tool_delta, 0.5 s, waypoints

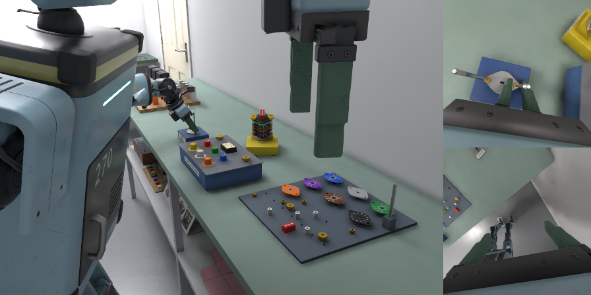R 78 106 326, 0 100 0, -2 0 -100, 110. L -129 484 1410, 47 86 19, 39 -1 -92, 20. Base. Camera 547, -2 37 93, 100 4 0

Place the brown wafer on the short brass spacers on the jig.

R499500500500501500500 L530506411501499501540 B500500500
